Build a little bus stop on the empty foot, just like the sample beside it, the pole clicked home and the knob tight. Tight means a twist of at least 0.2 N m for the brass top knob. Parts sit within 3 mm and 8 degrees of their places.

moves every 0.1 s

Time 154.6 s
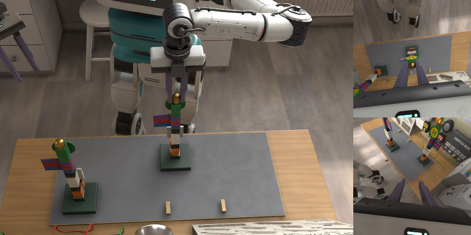C551 R386710461542582461432500426048e336667558 L496702434500600500600500498024e566652453

L499500500500559500500
L500501500500559500500
L500501500500556500510e498506498
L500500500500536500500
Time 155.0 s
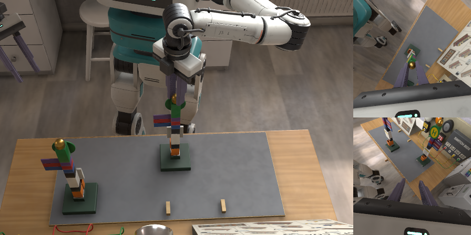C551 R386710461542582461432500426048e336667558 L496702434500600500566500425024e566654452

L500500500500514500500
hold
hold
L500501500500500500500
hold
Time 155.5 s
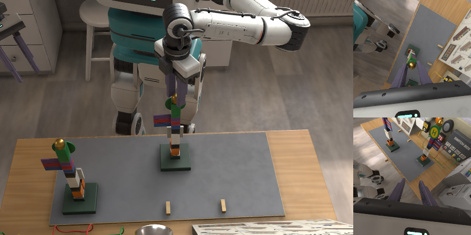C551 R386710461542582461432500426048e336667558 L495702434500600500562500421034e566655452

L500500500
hold
hold
L500500500500475500500
L500500500500450500500e501493502
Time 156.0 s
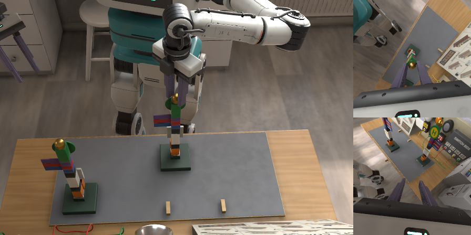C551 R386710461542582461432500426048e336667558 L495702434500600500580500439034e566655452

L500500500500441500500
L500500500500441500500
L500500500500441500500e500492502
L500500500500441500500
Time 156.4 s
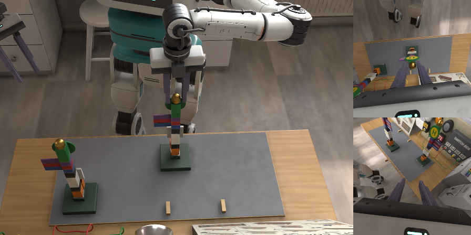C551 R386710461542582461432500426048e336667558 L495702434500600500597500524034e566651453

L500500500500441500500
L500500500500440500500e500493502
L500500500500440500500
L500500500500441500500e501491503
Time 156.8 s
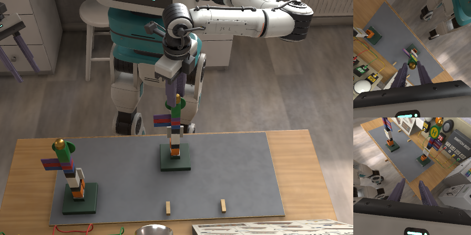C551 R386710461542582461432500426048e336667558 L495702434500600500542500591034e567649454

L500500500500441500500
L500499500500441500500
L500500500501441500500e500492503
L500500500500440500500
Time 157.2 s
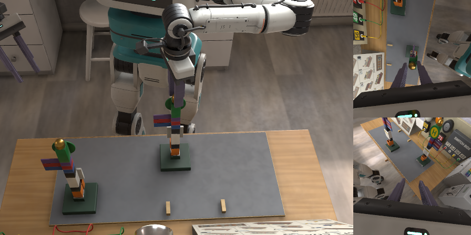C551 R386710461542582462432500426048e336667558 L495702434500600500455500589034e567645455

L500500500500440500500
L500500500500441500500e501492503
L500500500500441500500
L500499500500441500500
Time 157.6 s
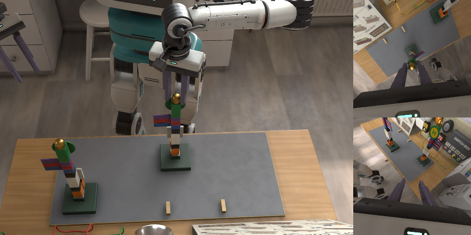C551 R386710461542582461432500426048e336667558 L496702434500600500402500520034e567642457

L500500500500440500500e500491504
L500500500500440501500
L500500500500441500500e500490505
L500500500500441500500
